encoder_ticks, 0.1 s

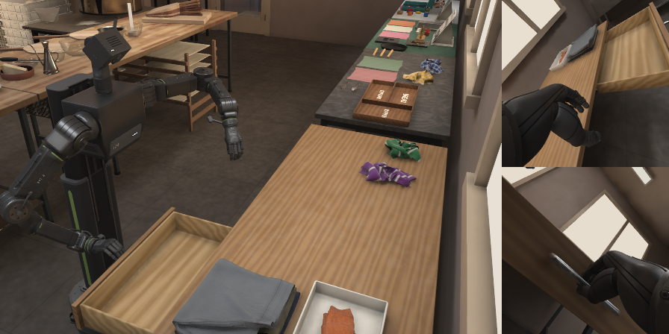R joints -30 50 -50 98 -110 -76 141, 263 -266 730, 85 -1 -53, 53 1 85, 0, tips 13 33 103, 18 43 105, 2 42 104, -11 45 102, -24 48 92. L joints 92 70 -97 118 90 -48 -3, 475 212 972, 0 0 -100, -65 76 0, 44, tips 13 -11 105, 18 -68 106, 3 -68 106, -11 -68 102, -23 -70 92. Torso joints 714. Base. Camera 1174 -1249 1836, -33 80 -49, 92 39 1
1709,2616,1478,3162,793,1179,3658,0,13,33,103,18,43,105,2,42,104,-11,45,102,-24,48,92,3099,2845,939,3386,3071,1501,2018,44,13,-11,105,18,-68,106,3,-68,106,-11,-68,102,-23,-70,92,714,0,0,2048

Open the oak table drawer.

1695,2616,1473,3166,786,1164,3661,0,17,60,89,17,28,97,4,37,101,-10,41,100,-23,43,91,3099,2847,940,3388,3071,1502,2018,45,13,-11,105,18,-68,106,4,-67,105,-11,-68,102,-24,-70,92,714,0,0,2048
